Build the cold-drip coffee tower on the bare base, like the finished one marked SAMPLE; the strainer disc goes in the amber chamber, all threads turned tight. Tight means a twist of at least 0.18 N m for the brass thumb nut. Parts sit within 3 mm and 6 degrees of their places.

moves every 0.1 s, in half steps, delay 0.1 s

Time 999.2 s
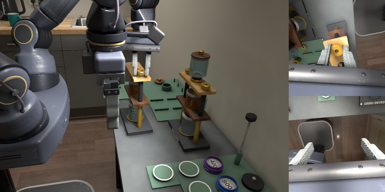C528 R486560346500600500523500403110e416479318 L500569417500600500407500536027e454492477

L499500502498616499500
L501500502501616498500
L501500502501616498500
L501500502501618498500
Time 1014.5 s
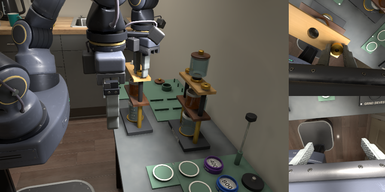C528 R486560346500600500523500403110e416479318 L500569417500600500542500409026e443481463

L499500502500616500500
L499500502500616500500
L500500500500618500500
L500500500500616500500
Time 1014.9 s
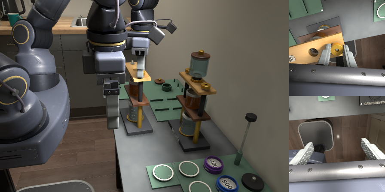C528 R486560346500600500523500403110e416479318 L500569417500600500472500404026e447484469

L500500500500618500500
L500500500500616500500
L500500500500616500500
L500500500500618500500e522524527
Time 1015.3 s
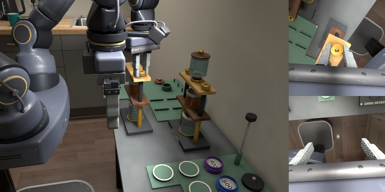C528 R486560346500600500523500403110e416479318 L500569418500600501406500465026e450488473

L500500500498618499500
L500500500498618499500
L498500499500618500500
L498500499500616500500
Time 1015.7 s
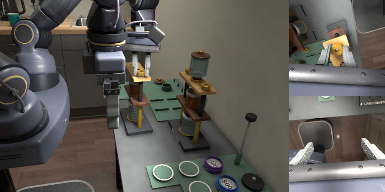C528 R486560346500600500523500403110e416479318 L500569418500600500407500536026e454492478

L498500499500616500500
L498500499500618500500e521532520
L498500499500616500500
L498500499500618500500
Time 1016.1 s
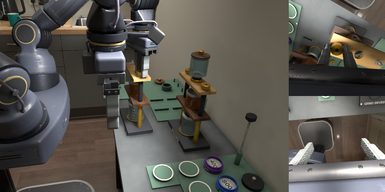C528 R486560346500600500523500403110e416479318 L500569417500600500463500593026e457498482

L498500499500616500500
L498500501500616500500
L498500501500616500500e519532514
L498500501500608500500
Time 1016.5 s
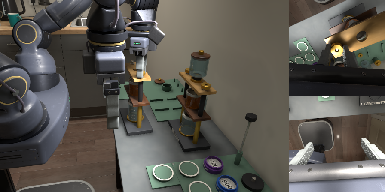C528 R486560346500600500523500403110e416479318 L500569417500600500543500590026e461503485

L498500501500570500500
L498500501500530500500
hold
hold
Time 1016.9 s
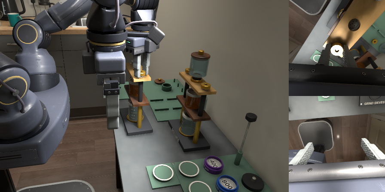C528 R486560346500600500523500403110e416479318 L500569417500600500569500572026e462506486

L498500501500498500510
hold
hold
hold
hold
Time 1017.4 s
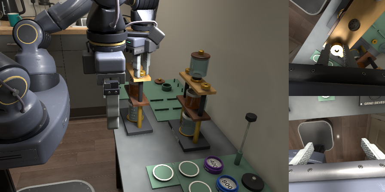C528 R486560346500600500523500403110e416479318 L500570417500600500569500573036e462506486

L498498501
L498498501500494500500
L498498501500456500500
L498498501500412500500
L498498499500388500500e487476488
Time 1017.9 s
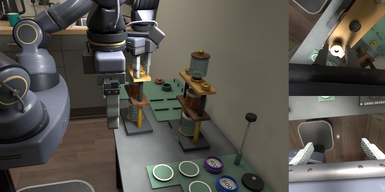C528 R486560346500600500523500403110e416479318 L500570417500600500544500590036e461503485

L498498501500384500500
L498498501500386500500
L498498501501382498500
L498498499501382498500e485476486
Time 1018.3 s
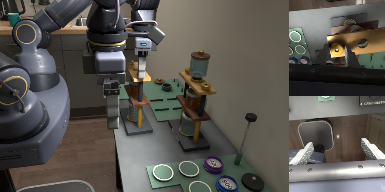C528 R486560346500600500523500403110e416479318 L500570417500600500465500594036e457498482

L498498501500382500500
L498498501500384500500
L498498501500384500500
L498498501500384500500
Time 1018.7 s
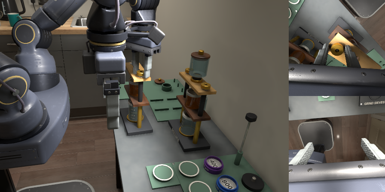C528 R486560346500600500523500403110e416479318 L500570417500600500407500538036e454493478

L498498501500382500500
L498498501500382500500
L498498501501382498500e485482481
L498500501501386498500
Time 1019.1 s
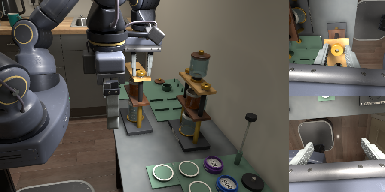C528 R486560346500600500523500403110e416479318 L500569417500600500406500466036e450488473

L498500501500384500500
L498498501498384499500
L498498501498382499500
L498498501500384500500
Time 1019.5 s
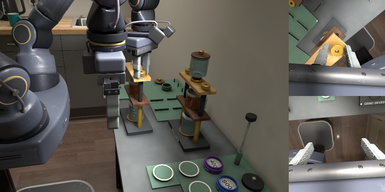C528 R486560346500600500523500403110e416479318 L500570417500600500461500408036e447484469

L498498501500384500500
L498498501500384500500
L498498501500382500500
L498498501500382500500e488490478
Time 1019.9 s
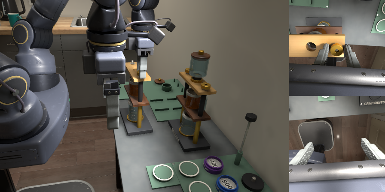C528 R486560346500600500523500403110e416479318 L500570417500600500541500409036e444481463

L498498501500384500500
L498500501500382500500
L498500499501384498500
L498498501501382498500
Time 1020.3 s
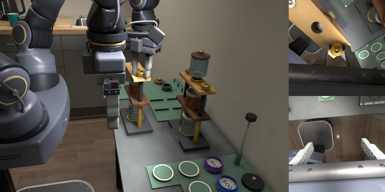C528 R486560346500600500523500403110e416479318 L500570417500600500595501468036e441480457

L498498501500386500500
L498498501498384499500
L498500501500390500500
L498498501501428498500
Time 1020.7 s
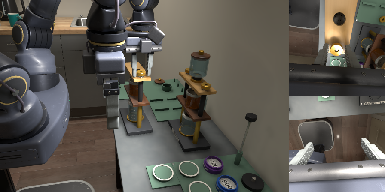C528 R486560346500600500523500403110e416479318 L500570417500600500589500547036e438478451

L498498501501470498500
hold
hold
L498500501500500500485
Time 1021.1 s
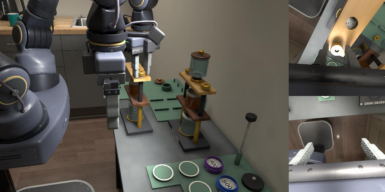C528 R486560346500600500523500403110e416479318 L500570417500600500576500565036e437478450

hold
hold
L498498501
hold
hold
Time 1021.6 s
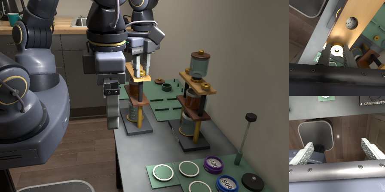C528 R486560346500600500523500403110e416479318 L500570417500600500576500565027e437478450

L498498501500508500494
L498498501500546500500
L498498501500588500500e516506532
L498498501500614500500
L498498501500618500500
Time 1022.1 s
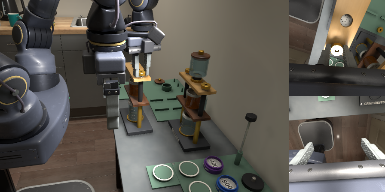C528 R486560346500600500523500403110e416479318 L500570417500600500595500531027e439479455

L499498502500618500500
L499498502500618500500
L499498502500618500500
L499498502500618500500
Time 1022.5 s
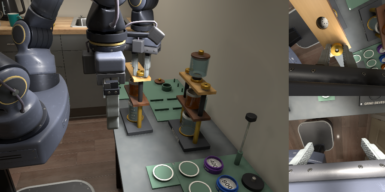C528 R486560346500600500523500403110e416479318 L500570417500600500587500451027e442480460

L499498502500618500500
L499498502500616500500
L499498502500616500500
L499498502500616500500e521518529
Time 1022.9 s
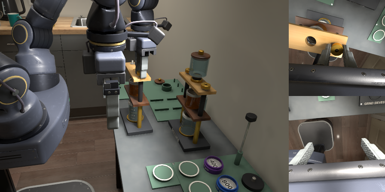C528 R486560346500600500523500403110e416479318 L500570417500600500523500403027e445483466

L500498500500618500500
L500498500500616500500
L500498500500618500500
L500498500501618498500
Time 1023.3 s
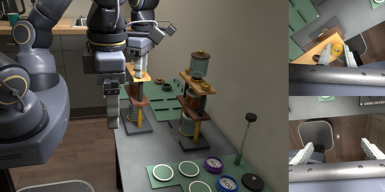C528 R486560346500600500523500403110e416479318 L500570417500600500444500417027e449486471

L500498500501618498500
L500498500500616500500e520524526
L500498500500618500500
L500498500498616499500
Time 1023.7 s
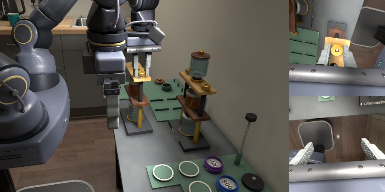C528 R486560346500600500523500403110e416479318 L500570417500600501400500495027e452491476

L498498499498618499500
L498498499500618500500
L498498499500618500500
L498498499500616500500e521530520
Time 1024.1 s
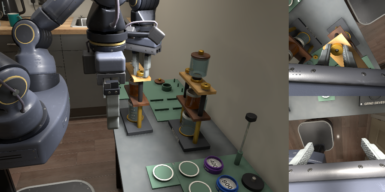C528 R486560346500600500523500403110e416479318 L500570417500600500429500570027e456495480

L498498499500616500500
L498498499500616500500
L498498499500618500500
L498498501500618500500
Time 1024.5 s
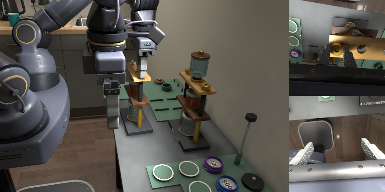C528 R486560346500600500523500403110e416479318 L500570417500600500492500600027e459501483

L498498501500618500500e519534514
L498498501500610500500
L498498501500570500500
L498498501500530500500
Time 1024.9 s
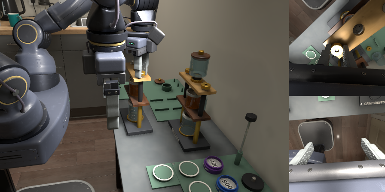C528 R486560346500600500523500403110e416479318 L500570417500600500565500576027e462506486

hold
hold
L498498501500500500510
L498498501500500500509
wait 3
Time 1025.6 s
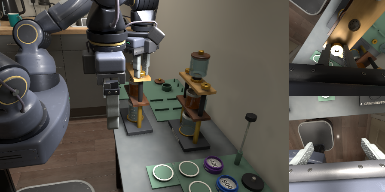C528 R486560346500600500523500403110e416479318 L500570417500600500569500572032e462506486

hold
L498500501500492500500
L498500501500454500500
L498498501500412500500
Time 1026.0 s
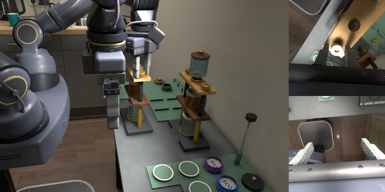C528 R486560346500600500523500403110e416479318 L500570417500600500565500576036e462505485

L498498499500390500500
L498498501500384500500e487476488
L498498501500382500500
L498498501500384500500
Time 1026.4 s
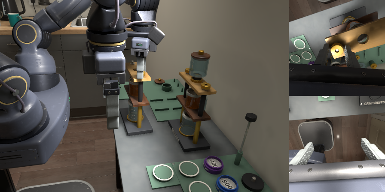C528 R486560346500600500523500403110e416479318 L500570417500600500495500600036e459500483

L498498499500382500500
L498498501501384498500
L498498501501382498500e483476485
L498498501500382500500
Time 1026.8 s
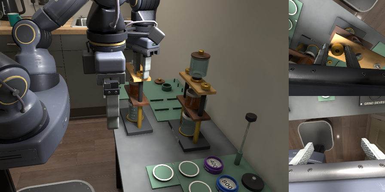C528 R486560346500600500523500403110e416479318 L500570417500600500423500564036e455494479

L498500501498384499500
L498498501500384500500
L498498501500384500500
L498498501500384500500
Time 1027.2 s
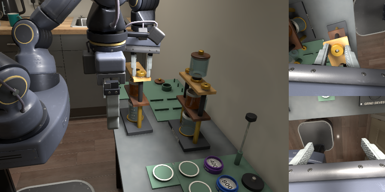C528 R486560346500600500523500403110e416479318 L500570417500600500403500477036e452489475

L498500501500382500500
L498498501500386500500e486486482
L498498499500384500500
L498498501500384500500
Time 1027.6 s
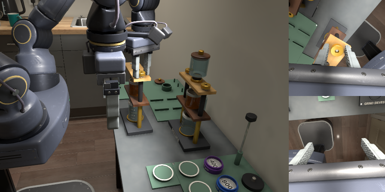C528 R486560346500600500523500403110e416479318 L500570417500600500442500418036e448486470

L498498501501382498500
L498498501501382498500
L498498501500384500500
L498498501498386499500
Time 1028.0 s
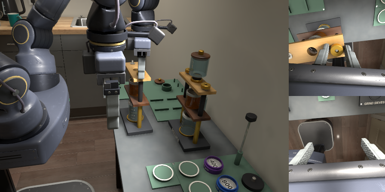C528 R486560346500600500523500403110e416479318 L500570417500600501522500402036e445482464

L498498501498386499500
L498500501500382500500
L498498501500382500500e488492476
L498498501500382500500
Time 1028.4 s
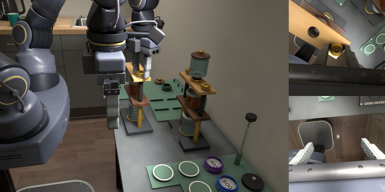C528 R486560346500600500523500403110e416479318 L500570417500600500586500449036e442480459

L498498501500384500500
L498500501500384500500
L498500501501384498500
L498498501501392498500
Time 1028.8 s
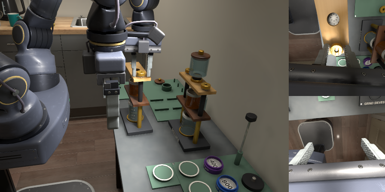C528 R486560346500600500523500403110e416479318 L500570417500600500593500538036e438479453

L498498501500428500500
L498498501500472500500
hold
hold
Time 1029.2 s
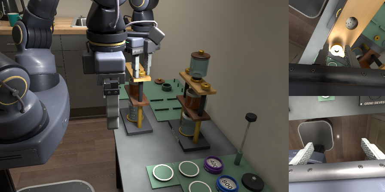C528 R486560346500600500523500403110e416479318 L500570417500600500576500565036e437478450

L498498501500502500486
hold
L498500501
hold
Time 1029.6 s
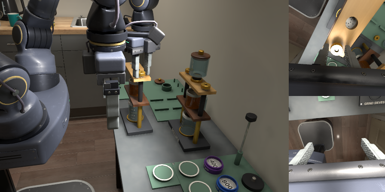C528 R486560346500600500523500403110e416479318 L500570417500600500576500565027e437478450

hold
hold
L498500501500508500494
L498500501500546500500
L498500501500588500500
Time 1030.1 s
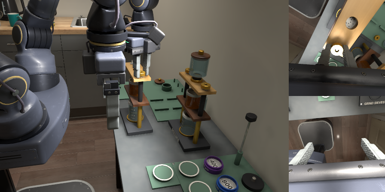C528 R486560346500600500523500403110e416479318 L500570417500600500579500561027e438478451

L497500503500612500500e517506536
L497500503500614500500
L499500504500616500500
L499500502500616500500
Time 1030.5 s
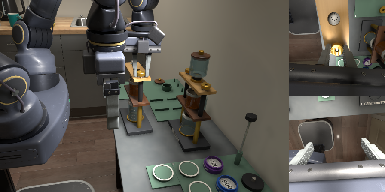C528 R486560346500600500523500403110e416479318 L500570417500600500598500479027e441479458

L499500502500616500500
L499500502500618500500
L499500502500618500500
L499500502500616500500
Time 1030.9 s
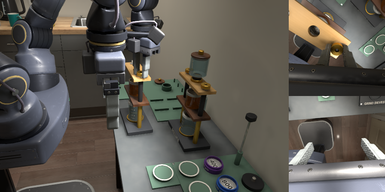C528 R486560346500600500523500403110e416479318 L500570417500600500560500420027e444481463

L501500502500618500500e520518533
L501500502500616500500
L502500501500616500500
L500500500500618500500
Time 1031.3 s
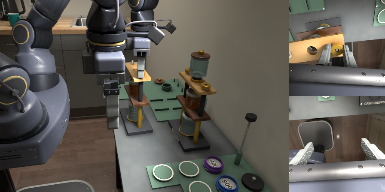C528 R486560346500600500523500403110e416479318 L500570417500600500473500404027e447485469

L500500500500620500500
L500500500500618500500
L498500501500618500500
L497500503500616500500e519524528
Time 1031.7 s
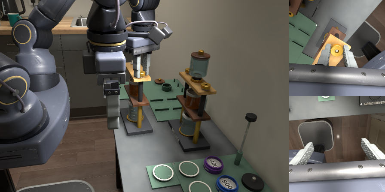C528 R486560346500600500523500403110e416479318 L500570417500600500415500447027e451488473

L497500503500618500500
L499500502500610500500
L499500502500576500500
hold
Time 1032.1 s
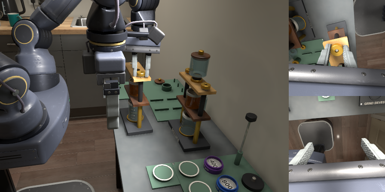C528 R486560346500600500523500403110e416479318 L500570417500600500403500524027e454493477

hold
hold
L498500499498502499513
hold
hold
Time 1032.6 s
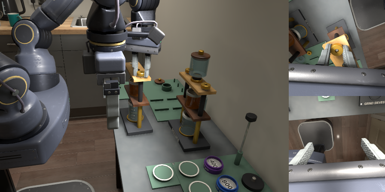C528 R486560346500600500523500403110e416479318 L500570417500600500404500527027e454493478

L498500499501500498500
hold
hold
hold
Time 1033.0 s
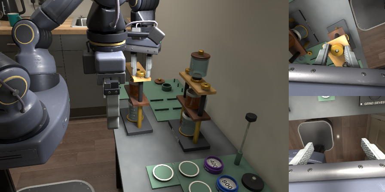C528 R486560346500600500523500403110e416479318 L500570417500600500404500527040e454493478

hold
L498478506
L497442510500498500500
L497414524500496500500
